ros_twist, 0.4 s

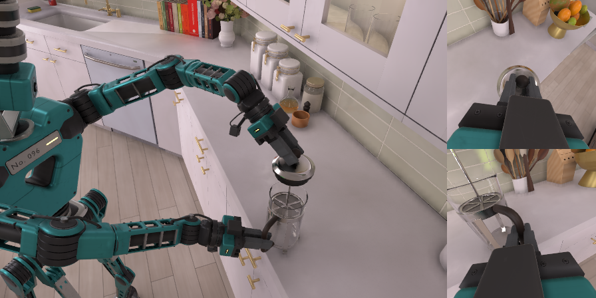R 694 146 95, 88 42 -21, 43 -90 -1, 14. L 710 239 327, 74 -7 -67, -10 -100 0, 26. Camera 819 -361 814, -35 70 -62, 90 44 0

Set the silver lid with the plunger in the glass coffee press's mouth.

right_twist: {linear: {x: 0.000, y: 0.000, z: 0.000}, angular: {x: 0.01, y: 0.00, z: 0.01}}
right_gripper: {position: 0.001}
left_twist: {linear: {x: 0.000, y: -0.001, z: -0.077}, angular: {x: -0.01, y: 0.00, z: -0.01}}
left_gripper: {position: 0.000}
